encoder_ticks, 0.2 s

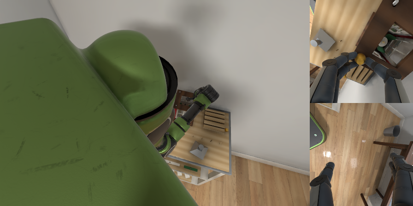R joints 21 -21 111 0 -105 0, 340 -317 110, 40 -15 -90, 85 -31 43, 126, tips 0 -75 146, 12 74 147, -12 74 147. L joints 22 9 96 -30 -81 -129, 503 447 208, -1 -3 -100, 27 96 -3, 15, tips 0 16 144, 12 -18 146, -12 -14 146. Torso joints 842. Base. Head 68 55. Camera 61 67 998, 22 54 -82, 93 -38 0
2282,1810,3310,2048,856,2043,126,0,-75,146,12,74,147,-12,74,147,2300,2152,3143,1710,1126,575,15,0,16,144,12,-18,146,-12,-14,146,842,0,0,2048,2818,2669

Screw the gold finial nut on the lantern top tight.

2282,1810,3310,2048,857,2043,126,0,-75,146,12,74,147,-12,74,147,2311,2140,3158,1761,1175,471,1,0,-4,135,12,3,138,-12,2,139,842,0,0,2048,2818,2669
